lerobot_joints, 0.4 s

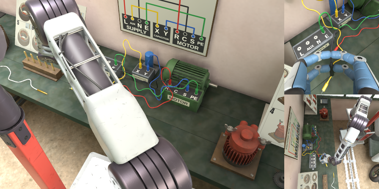R joints -54 66 79 -53 47 -132, 705 452 100, 50 -31 -81, -65 -76 -11, 0, tips 19 -8 131, 18 5 131, -18 10 128, -18 -11 129. Torso joints 545. Base. Camera -11 -83 965, 59 26 -76, 37 -93 -2
{"j1.pos": -54.3, "j2.pos": 65.5, "j3.pos": 78.9, "j4.pos": -53.3, "j5.pos": 47.4, "j6.pos": -131.8, "grip.pos": 0, "thumb_x.pos": 18.9, "thumb_y.pos": -7.5, "thumb_z.pos": 130.6, "index_x.pos": 18.4, "index_y.pos": 4.7, "index_z.pos": 131.2, "middle_x.pos": -18.4, "middle_y.pos": 9.8, "middle_z.pos": 128.5, "ring_x.pos": -18.4, "ring_y.pos": -10.9, "ring_z.pos": 128.7, "t1.pos": 544.7, "forward.pos": 0.0, "left.pos": 0.0, "turn_left.pos": 0.0}

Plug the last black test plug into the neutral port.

{"j1.pos": -56.7, "j2.pos": 74.1, "j3.pos": 72.1, "j4.pos": -80.6, "j5.pos": 65.6, "j6.pos": -120.9, "grip.pos": 0, "thumb_x.pos": 18.0, "thumb_y.pos": 9.5, "thumb_z.pos": 117.6, "index_x.pos": 18.4, "index_y.pos": -22.2, "index_z.pos": 108.1, "middle_x.pos": -18.4, "middle_y.pos": -12.9, "middle_z.pos": 112.6, "ring_x.pos": -18.4, "ring_y.pos": 13.0, "ring_z.pos": 111.6, "t1.pos": 544.6, "forward.pos": -0.1, "left.pos": 0.1, "turn_left.pos": 0.0}
